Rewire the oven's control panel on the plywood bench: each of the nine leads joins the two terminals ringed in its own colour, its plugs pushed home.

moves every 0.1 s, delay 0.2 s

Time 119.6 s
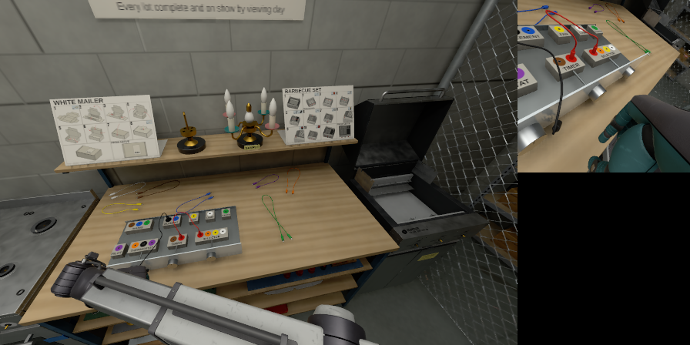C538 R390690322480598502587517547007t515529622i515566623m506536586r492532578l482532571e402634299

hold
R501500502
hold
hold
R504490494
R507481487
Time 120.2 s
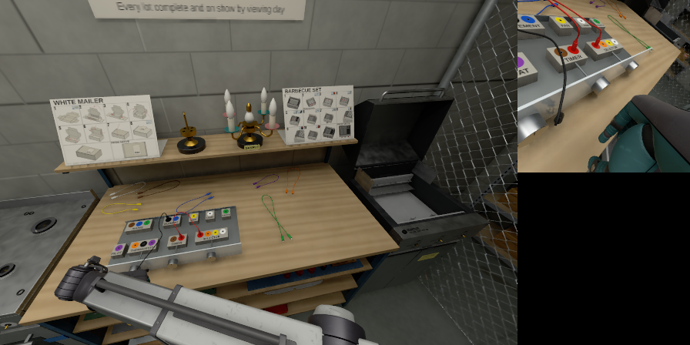C538 R390692322480598501587517546007t515529622i515566623m506536586r492532578l482532571e402636299

R508481487
R506487491
R503493496
hold
hold
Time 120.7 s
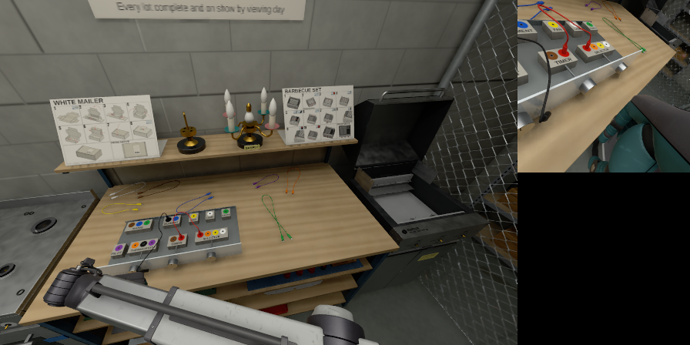C538 R393685316480598501587517546007t515529622i515566623m506536586r492532578l482532571e404630295

R504488502500499500500
R510479503503497499500
R526490508510492497500
R539507514517486494500
R538513518521482492500
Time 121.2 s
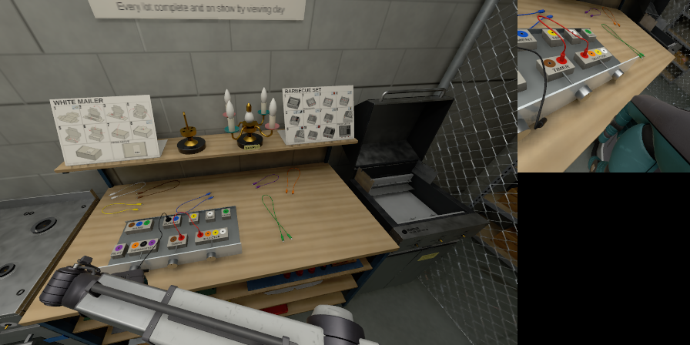C538 R396679317481598504585515550007t515529622i515566623m506536586r492532578l482532571e407626294

R526512519522481490500
R512509518521480489500
R501507517520479488500
R487507515520479487500
R476508513520479487500
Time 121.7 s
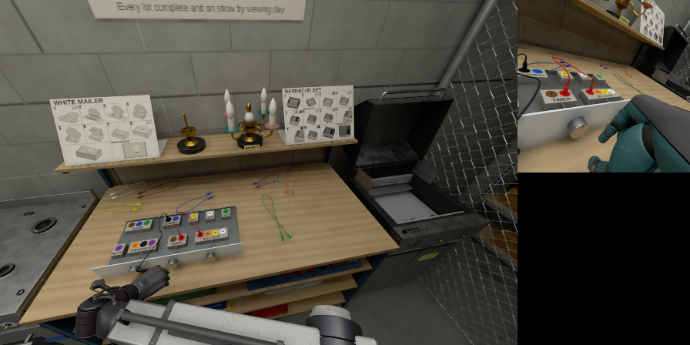C538 R409685328491592537559475577007t515529622i515566623m506536586r492532578l482532571e424642283

R468509510517481488500
R465509506514483490500
R469508504511488492500
R478507503507492495500
R488504502503495498500
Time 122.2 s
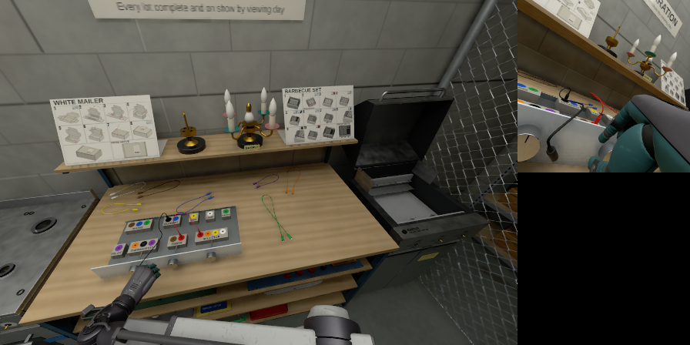C538 R395688333494581559528445579007t515529622i515566623m506536586r492532578l482532571e419656279

hold
hold
hold
R496508503500501500500
R492516504501501500500
